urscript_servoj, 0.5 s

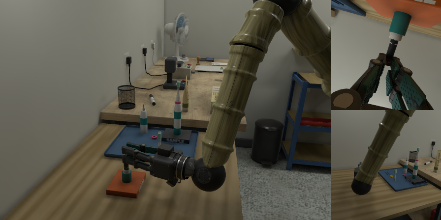R joints 135 -9 21 112 -129 -83 -23, 835 -100 114, 87 -50 0, 50 87 0, 13. Torso joints 505. Camera 793 611 514, -7 -93 -35, -100 8 1
servoj([2.3537, -0.1571, 0.3731, 1.9610, -2.2510, -1.4425, -0.3986])
rq_move(225)
set_torso([0.505])

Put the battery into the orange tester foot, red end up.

servoj([2.3449, -0.1608, 0.3693, 1.9589, -2.2525, -1.4449, -0.3918])
rq_move(235)
